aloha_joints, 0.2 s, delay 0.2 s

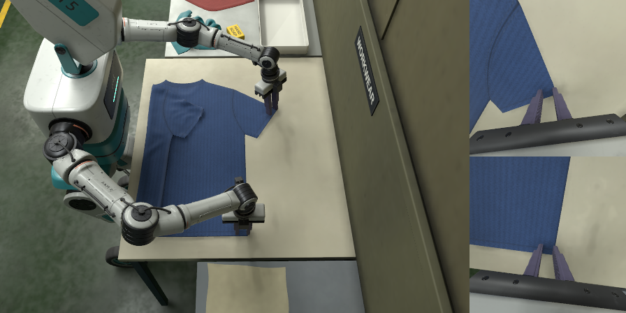R joints 93 46 -112 76 -83 71 -62, 538 -331 14, 0 0 -100, 100 1 0, 26. L joints 79 13 -84 34 85 -76 -25, 663 179 16, 11 -11 -99, 70 71 0, 26. Torso joints 340. Base. Camera 509 -831 1310, 0 52 -85, 100 0 0
[1.380, 0.232, -1.460, 0.594, 1.476, -1.318, -0.432, 0.20, 1.618, 0.796, -1.958, 1.325, -1.450, 1.240, -1.076, 0.20, 0.340, 0.000, 0.000, 0.000]

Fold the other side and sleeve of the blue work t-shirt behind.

[1.373, 0.232, -1.461, 0.602, 1.473, -1.311, -0.424, 0.14, 1.612, 0.805, -1.958, 1.334, -1.451, 1.230, -1.076, 0.10, 0.340, 0.000, 0.000, 0.000]
